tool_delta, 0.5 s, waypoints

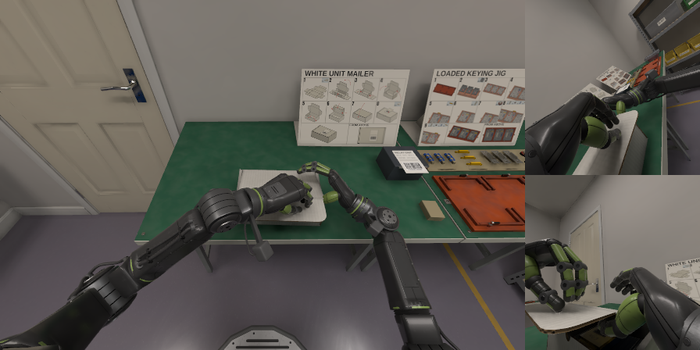R 113 453 383, -94 28 21, -8 -76 64, 65, tips 14 6 124, 21 86 125, 4 86 125, -13 86 122, -28 88 109. L 97 432 298, 46 85 27, -73 53 -43, 7, tips 15 -36 125, 21 -58 126, 4 -58 125, -12 -58 122, -28 -60 109. Base. Head 0 47. Camera 585, 0 73 68, 100 0 0

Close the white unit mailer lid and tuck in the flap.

R501502500501499500495t503505501i500500500m500500500r500501500l500500500 L492502544511490486505t500504501m500500500r500500500l500500500 B500500500
